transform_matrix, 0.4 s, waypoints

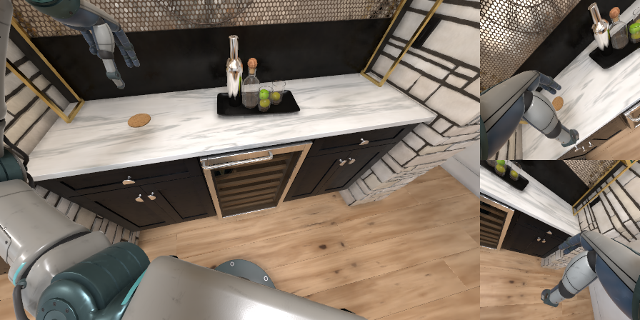R 345 -464 303, -1 -5 -100, 100 2 -1, 86, tips 15 -3 122, 24 98 121, 6 98 123, -9 32 79, -18 32 71. L 436 369 314, 1 2 -100, -93 -36 -1, 86, tips 15 3 122, 23 -97 121, 6 -98 123, -9 -32 78, -19 -32 71. Camera 122 19 478, 60 15 -79, 24 -97 0
right matrix: -0.021 1.000 -0.006 0.345 0.999 0.021 -0.046 -0.464 -0.046 -0.007 -0.999 0.303; gripper: 0.086; thumb: 0.015 -0.003 0.122; index: 0.024 0.098 0.121; middle: 0.006 0.098 0.123; ring: -0.009 0.032 0.079; little: -0.018 0.032 0.071
left matrix: 0.362 -0.932 0.005 0.436 -0.932 -0.362 0.022 0.369 -0.019 -0.013 -1.000 0.314; gripper: 0.086; thumb: 0.015 0.003 0.122; index: 0.023 -0.097 0.121; middle: 0.006 -0.098 0.123; ring: -0.009 -0.032 0.078; little: -0.019 -0.032 0.071

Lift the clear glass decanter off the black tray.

right matrix: -0.233 0.972 -0.019 0.366 0.837 0.190 -0.514 -0.472 -0.496 -0.135 -0.858 0.287; gripper: 0.053; thumb: 0.015 0.013 0.122; index: 0.024 0.080 0.123; middle: 0.006 0.080 0.123; ring: -0.009 0.032 0.078
left matrix: 0.244 -0.968 0.058 0.484 -0.947 -0.225 0.228 0.324 -0.207 -0.111 -0.972 0.296; gripper: 0.053; thumb: 0.015 -0.013 0.122; index: 0.023 -0.082 0.123; middle: 0.006 -0.079 0.123; little: -0.018 -0.032 0.071
